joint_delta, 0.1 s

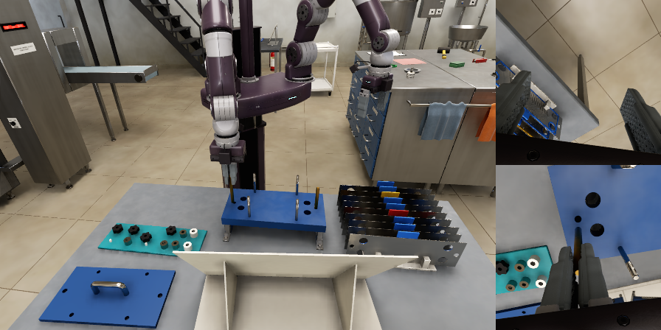R joints 27 16 43 98 0 22 15, 362 -343 177, 0 -1 -100, 67 75 0, 9. L joints 2 17 17 107 0 39 -2, 424 201 284, 0 0 -100, 0 100 0, 94. Torso joints 830. Base. Camera 990 -656 651, -73 44 -52, 54 84 -4

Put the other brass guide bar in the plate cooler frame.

R500497501503500498501491 B500500500
